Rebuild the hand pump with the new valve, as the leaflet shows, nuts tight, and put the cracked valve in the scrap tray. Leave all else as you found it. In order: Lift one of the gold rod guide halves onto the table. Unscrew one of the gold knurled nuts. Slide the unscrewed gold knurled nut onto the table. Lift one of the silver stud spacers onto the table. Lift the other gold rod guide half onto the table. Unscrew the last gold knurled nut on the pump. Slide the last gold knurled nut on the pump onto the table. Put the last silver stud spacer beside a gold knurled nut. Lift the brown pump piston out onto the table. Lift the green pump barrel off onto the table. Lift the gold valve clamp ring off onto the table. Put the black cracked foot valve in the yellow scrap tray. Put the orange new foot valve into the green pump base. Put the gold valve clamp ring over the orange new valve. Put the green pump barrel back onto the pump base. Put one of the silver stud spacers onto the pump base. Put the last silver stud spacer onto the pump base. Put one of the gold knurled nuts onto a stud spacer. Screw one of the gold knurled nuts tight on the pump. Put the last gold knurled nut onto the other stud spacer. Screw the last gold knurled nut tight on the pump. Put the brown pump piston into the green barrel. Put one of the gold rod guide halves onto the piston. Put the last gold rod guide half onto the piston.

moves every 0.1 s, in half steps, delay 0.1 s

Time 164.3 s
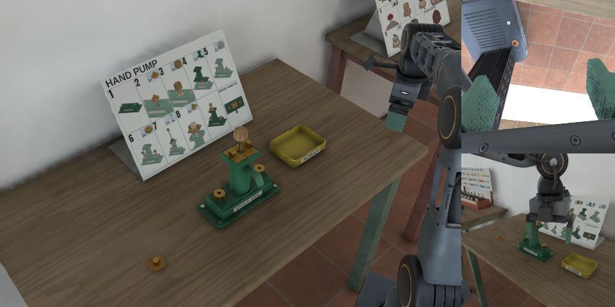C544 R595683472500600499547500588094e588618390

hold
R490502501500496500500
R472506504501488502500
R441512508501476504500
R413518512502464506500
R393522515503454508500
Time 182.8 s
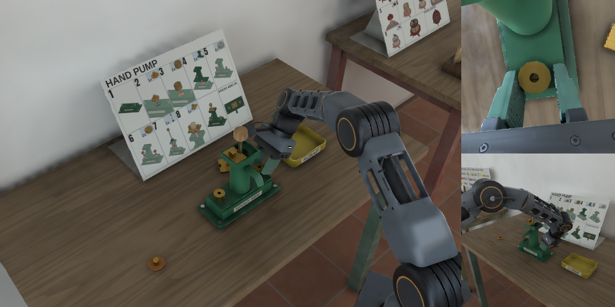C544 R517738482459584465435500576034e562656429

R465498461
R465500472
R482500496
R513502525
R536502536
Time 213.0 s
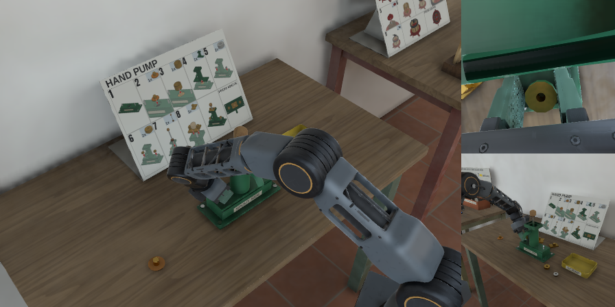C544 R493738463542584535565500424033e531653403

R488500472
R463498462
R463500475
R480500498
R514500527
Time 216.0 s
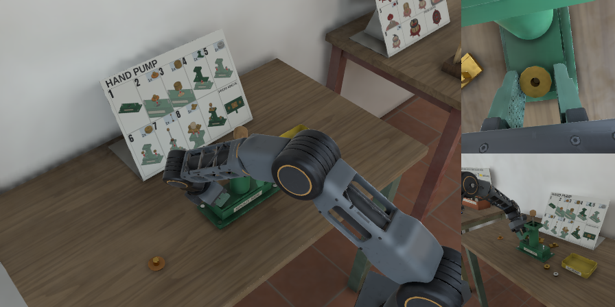C544 R490735460542584535565500424033e530652401

R512486511
hold
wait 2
R500500500500500500467
hold
hold
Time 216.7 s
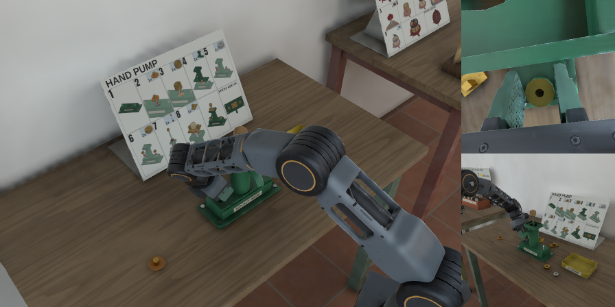C544 R491734461541584535565500424033e531651401

hold
hold
hold
R498498501500494500500
R498498501500482500500
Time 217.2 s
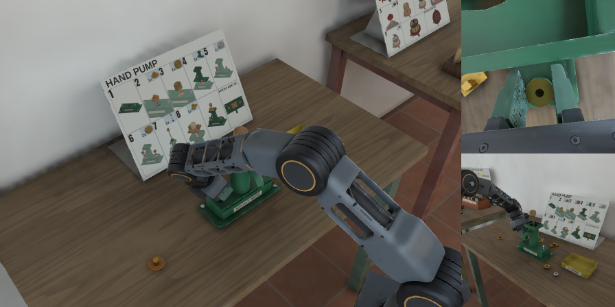C544 R491734461541584536566500425029e531651401

R498496501500474500500
R498496501500472500500
R498496501500478500500
R498498501500488500500
hold
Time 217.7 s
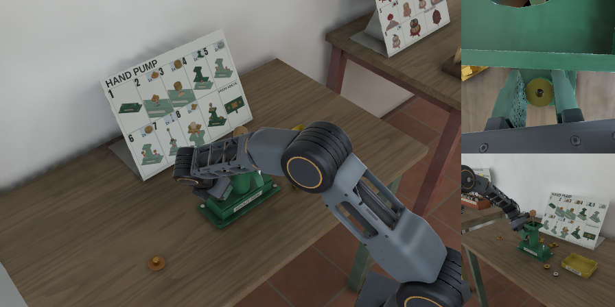C544 R490734461533584543579500439029e533647399

hold
hold
R499490498
R495482493
R479482478500504500500
R461496461500510500500
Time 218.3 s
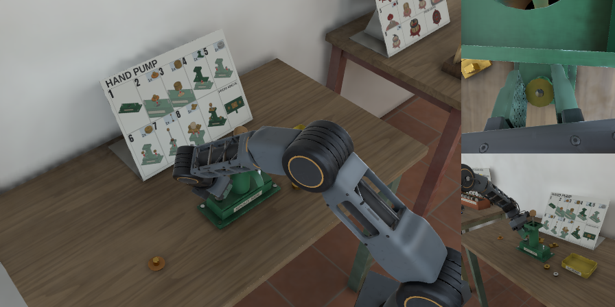C544 R490731460533584543579500439029e533646398

R446526449500518500500
R441554447500524500500
R445570454500522500500
R457568462500518500500
R477554476500512500500
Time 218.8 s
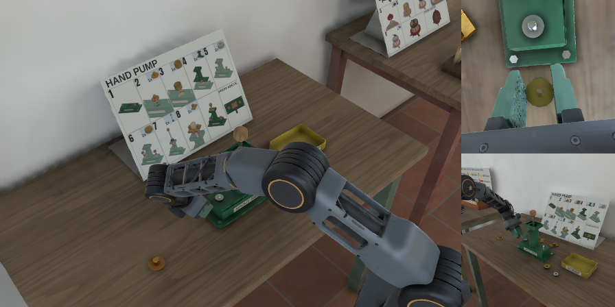C544 R476742448540584537568500426029e521662396

R490538491
R499524498
R500516500
R500510500
hold
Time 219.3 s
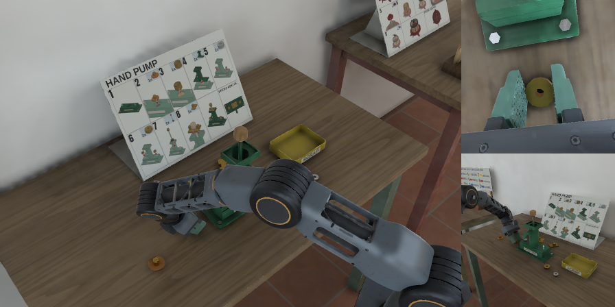C544 R474750445542584535565500424029e519667396

R501502502
hold
R501502502500500500514
hold
R501500502
hold
R501498502
hold
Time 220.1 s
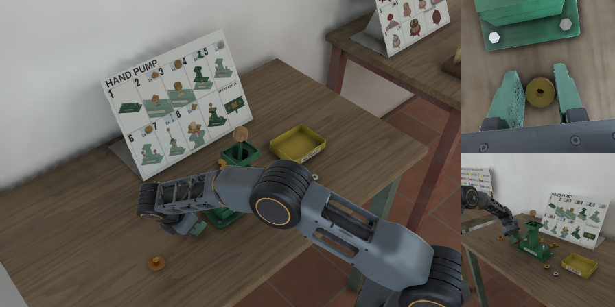C544 R474750446542584535565500424042e519667396

R499494498
R494486494
R491474493
R510460509
R534450530
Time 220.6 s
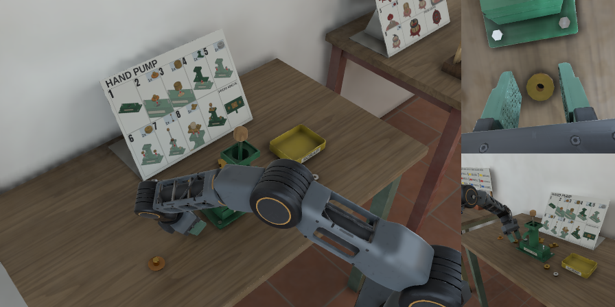C544 R473746445542584535565500424043e520664395

R555448548
R561454553
R551466543
R533476528
R515488514
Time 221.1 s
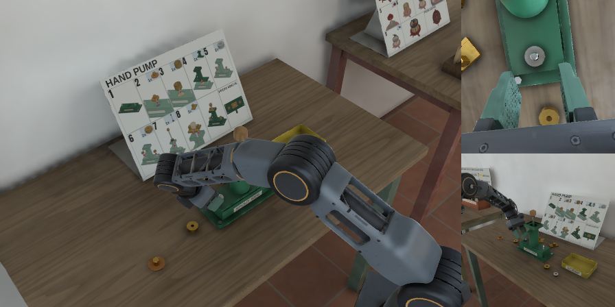C544 R486735456542584535565500424043e529652399

hold
hold
hold
R506506504
R510510509
R515514512
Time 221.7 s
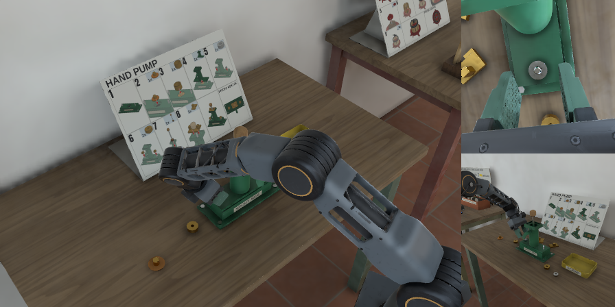C544 R488734458542584535565500424043e529652400

R515516514
R515516514
R510512511
R506506506
R503502503
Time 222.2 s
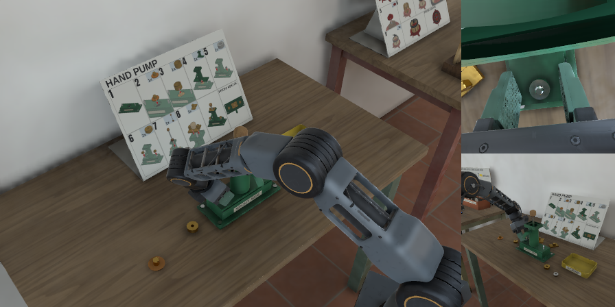C544 R491738461542584535565500424043e530653402

hold
hold
R500500500500500500460
R500500500500500500460
R500500500500500500460
R500500500500500500461
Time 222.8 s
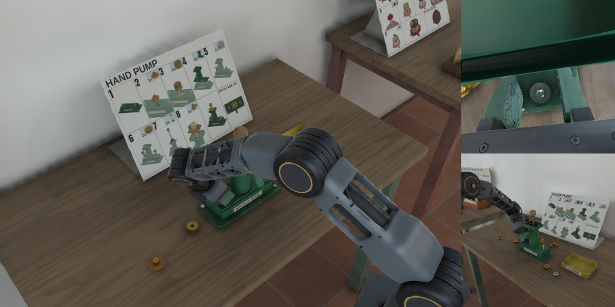C544 R491738461542584535565500424030e530653402

hold
hold
R500498500
R500490500
R500480500
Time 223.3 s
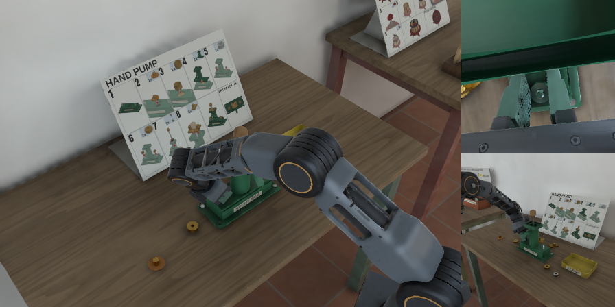C544 R491737461542584535565500424021e530653402

R500474500
R497476497
R482480485
R463490468
R442510451
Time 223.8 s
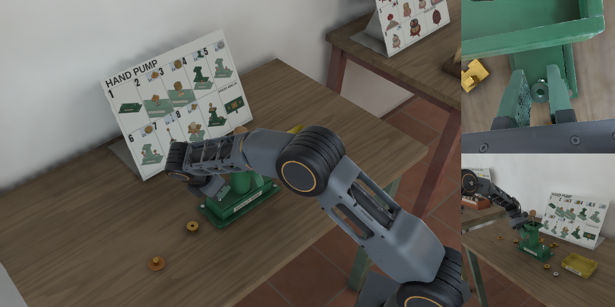C544 R488732458542584535565500424021e530651400

R429528436
R422540430
R422542430
R426546435
R436546444
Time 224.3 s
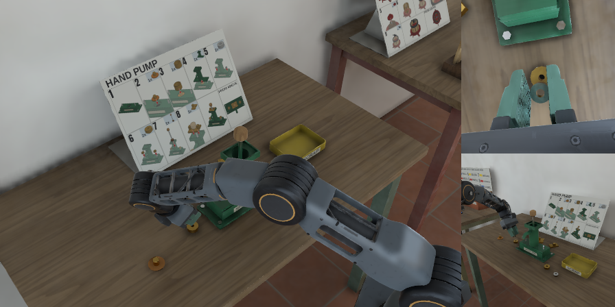C544 R466743439542584535565500424021e518665392

R460544465
R485538486
R497526499
R500518500
R500508500
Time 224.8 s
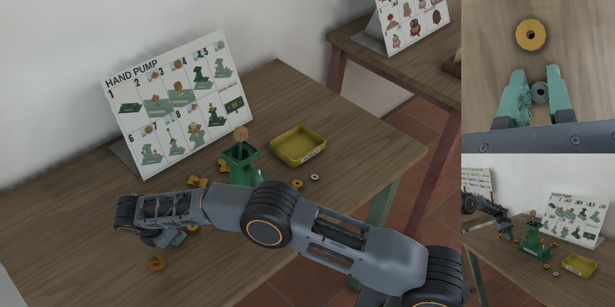C544 R463750436542584535565500424021e514675391

hold
hold
R500502500500498500533
hold
R500500500500500500500
hold
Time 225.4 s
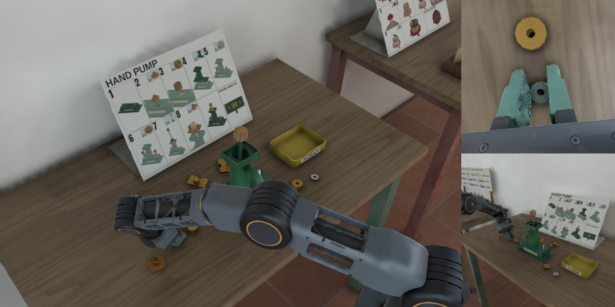C544 R463750436541584536565500424024e514675391

R501498502
R500494500
R494480494
R490464491499500503500
R506438506491500512500
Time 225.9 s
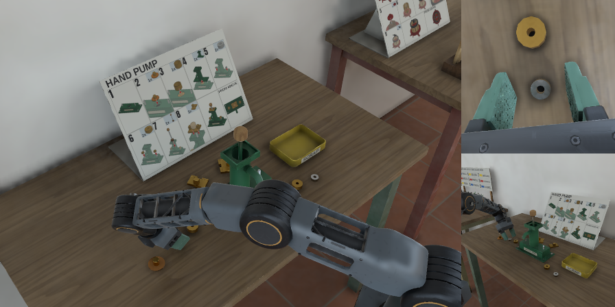C544 R461746435541584535565500424054e515673390

R530418525483500519500
R546402541477500525500
R550398546476500528500
R553396547474500528500
R555398546474500528500
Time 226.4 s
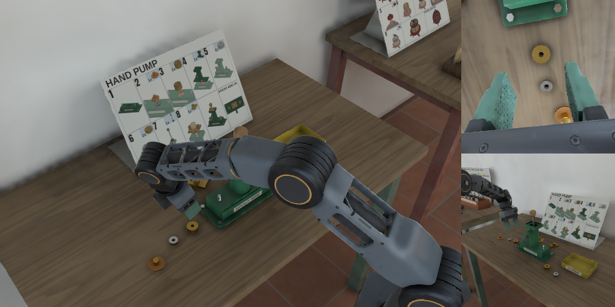C544 R472722444521596518565500424054e531646395

R553398547476502528500
R553398547476502528500
R553398549474500528500
R556400550474500528500
R559412553475500530500
